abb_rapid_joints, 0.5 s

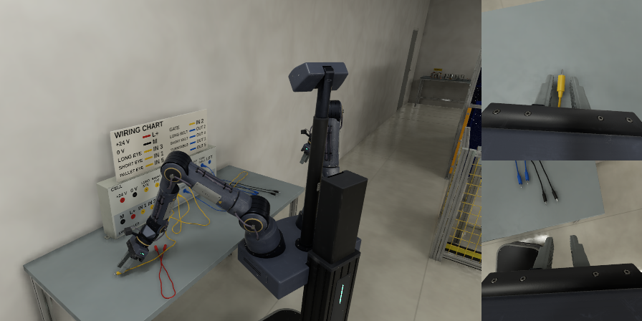R joints -52 18 -96 107 -152 -51 111, 406 -407 255, 37 8 -93, 20 -98 0, 26. L joints 46 40 -1 102 63 -40 -38, 352 640 30, 5 70 -71, 100 -7 0, 26. Torso joints 531. Base. Camera -727 824 890, 76 -53 -37, -57 -82 2
T_ROB_R: MoveAbsJ [-51.7,18.1,-96.2,106.9,-152.3,-50.7,110.7], vmax, fine, tool0;
T_ROB_R: g_MoveTo 26.2;
T_ROB_L: MoveAbsJ [45.9,40.3,-1.0,102.5,63.3,-40.4,-37.6], vmax, fine, tool0;
T_ROB_L: g_MoveTo 25.6;
Set_torso [531.0];
Set_base [0.0,0.0,0.0];

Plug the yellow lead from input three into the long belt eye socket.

T_ROB_L: MoveAbsJ [46.5,42.5,-1.1,101.8,60.8,-40.6,-35.1], vmax, fine, tool0;
Set_base [0.2,0.0,0.0];
